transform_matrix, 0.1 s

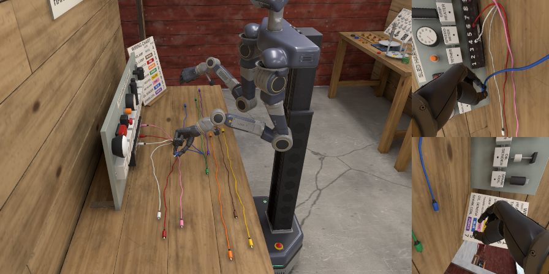R 422 -489 971, 33 -69 -64, 90 43 0, 12, tips 15 28 125, 16 66 126, 6 44 74, -10 40 66, -21 39 59. L 459 202 922, 47 61 -64, -79 61 0, 2, tips 17 -34 125, 16 -58 126, 6 -45 64, -10 -42 57, -22 -42 52. Base. Camera 408 1407 1733, -5 -85 -52, -100 6 0
right matrix: -0.277 0.902 0.332 0.422 0.578 0.432 -0.692 -0.489 -0.768 0.000 -0.641 0.971; gripper: 0.012; thumb: 0.015 0.028 0.125; index: 0.016 0.066 0.126; middle: 0.006 0.044 0.074; ring: -0.010 0.040 0.066; little: -0.021 0.039 0.059
left matrix: -0.392 -0.793 0.466 0.459 -0.504 0.609 0.612 0.202 -0.769 0.005 -0.639 0.922; gripper: 0.002; thumb: 0.017 -0.034 0.125; index: 0.016 -0.058 0.126; middle: 0.006 -0.045 0.064; ring: -0.010 -0.042 0.057; little: -0.022 -0.042 0.052
base: 0.000 0.000 0.000

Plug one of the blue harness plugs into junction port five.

right matrix: -0.277 0.902 0.332 0.422 0.578 0.432 -0.692 -0.489 -0.768 0.001 -0.641 0.971; index: 0.015 0.066 0.126
left matrix: -0.468 -0.681 0.563 0.483 -0.438 0.732 0.522 0.162 -0.767 -0.002 -0.641 0.925; gripper: 0.000; thumb: 0.017 -0.047 0.120; index: 0.018 -0.044 0.121; middle: 0.006 -0.045 0.063; ring: -0.011 -0.042 0.056
